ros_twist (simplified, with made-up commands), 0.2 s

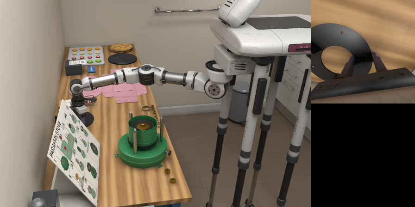R 916 -180 797, 0 0 -100, -44 90 0, 50. Base. Camera 802 1393 1768, -16 -86 -48, -98 18 1

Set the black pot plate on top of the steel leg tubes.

twist: {linear: {x: 0.000, y: 0.000, z: 0.034}, angular: {x: 0.00, y: 0.00, z: 0.00}}
gripper: {position: 0.040}
cmd_vel: {linear: {x: 0.000, y: 0.000}, angular: {z: 0.00}}
